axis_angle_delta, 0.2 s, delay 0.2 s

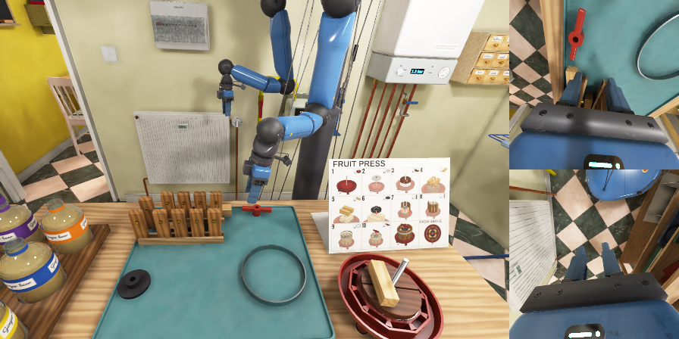R 284 -267 200, 0 0 -100, 0 100 0, 30. L 414 358 143, 19 -5 -98, 28 96 0, 45. Base. Camera 674 908 617, -37 -76 -53, -91 41 5

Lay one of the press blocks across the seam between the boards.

right position: 0.0 0.0 0.0; rotation: 0.95 -0.07 0.30 0.1
left position: 4.6 -6.7 -3.3; rotation: -0.67 -0.74 -0.03 0.4
base: 0.0 0.0 0.0
